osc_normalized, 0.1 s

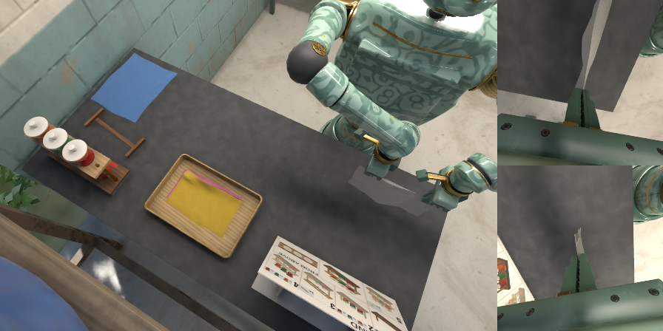R 365 59 205, 0 0 -100, -100 0 0, 2. L 366 239 206, 0 0 -100, -100 0 0, 2. Base. Camera 824 -85 1035, -33 -21 -92, -49 87 -2

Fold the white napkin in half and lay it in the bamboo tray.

[0.000, 0.000, 0.000, 0.000, 0.000, 0.000, 1.00, 0.000, 0.000, 0.000, 0.000, 0.000, 0.000, 1.00, 0.004, -0.162, -0.001]
